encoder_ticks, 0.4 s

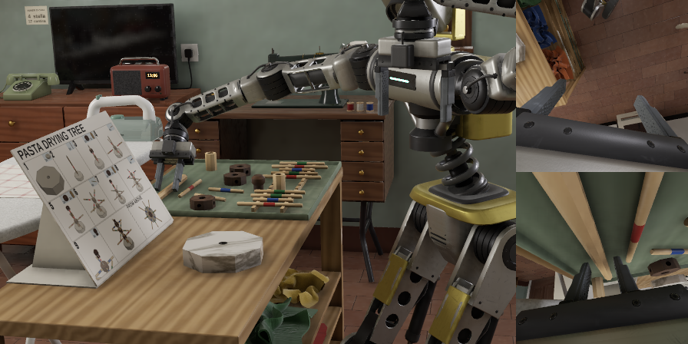R joints 70 65 -96 34 -32 73 79, 478 -543 828, 38 52 -76, -81 59 0, 37. L joints 5 117 23 115 -53 101 -122, 300 345 1135, 0 0 -100, -42 91 0, 110. Torso joints 380. Base. Camera 1076 1549 1391, -37 -90 -24, -92 39 -4
2843,2792,958,2438,1686,2877,2942,37,2106,3379,2305,3354,1445,3198,659,110,380,0,0,2048

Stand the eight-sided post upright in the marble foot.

2833,2786,959,2429,1692,2874,2934,37,2106,3379,2305,3354,1445,3198,659,110,380,0,0,2048
